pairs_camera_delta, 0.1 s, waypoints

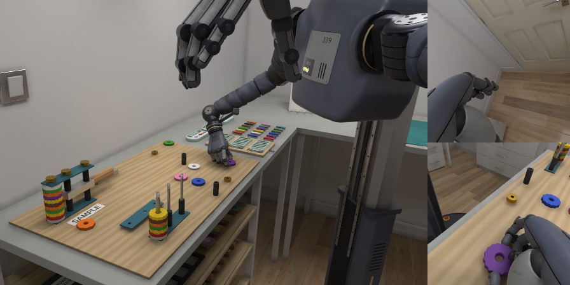R 65 85 1403, 42 88 23, -19 33 -92, 27, tips 16 18 107, 16 75 107, 6 44 71, -10 41 63, -21 39 57. L 30 -73 378, -4 94 35, 96 -7 29, 96, tips 15 12 123, 21 -106 124, 4 -106 125, -13 -107 122, -28 -104 102. Camera 1423, 4 -94 -35

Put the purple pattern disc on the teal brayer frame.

R: position x=-1 y=-13 z=-10 grip=-15 thumb thumb_x=+0 thumb_y=+9 thumb_z=-2 index index_x=+1 index_y=-9 index_z=-2 middle middle_x=+0 middle_y=+0 middle_z=-5 ring ring_x=+0 ring_y=+0 ring_z=-4 little little_x=+1 little_y=+1 little_z=-2 | L: position x=+0 y=+0 z=+0 rotation rx=+0.0 ry=-0.1 rz=-0.1
